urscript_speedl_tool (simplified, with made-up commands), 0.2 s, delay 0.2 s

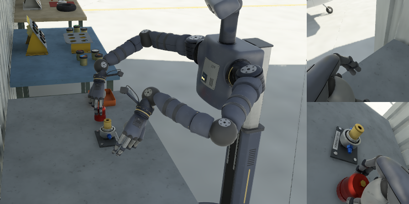R -231 893 1818, 0 100 0, -9 0 -100, 45, tips 15 17 124, 24 77 125, 5 77 125, -9 40 60, -21 39 54. L -100 777 1287, -49 87 3, 7 1 100, 61, tips 15 -9 124, 24 -85 125, 7 -85 125, -10 -41 66, -21 -39 60. Base. Camera 962, 2 42 91, 100 -4 0

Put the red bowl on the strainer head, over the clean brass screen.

right: speedl(in_tool([0.001, -0.001, -0.116, 0.00, -0.01, -0.72]), a=5)
right: rq_move(174)
right: set_thumb([0.000, 0.007, 0.000])
right: set_index([0.000, 0.000, 0.000])
right: set_middle([0.000, 0.000, 0.000])
right: set_ring([-0.005, 0.001, -0.002])
right: set_little([0.000, 0.000, 0.000])
left: speedl(in_tool([0.000, 0.000, 0.000, 0.00, 0.00, 0.00]), a=5)
left: rq_move(93)
left: set_thumb([0.000, 0.000, 0.000])
left: set_index([0.000, 0.000, 0.000])
left: set_middle([0.000, 0.000, 0.000])
left: set_ring([0.000, 0.000, 0.000])
left: set_little([0.000, 0.000, 0.000])
set_base([0.000, 0.000, 0.00])
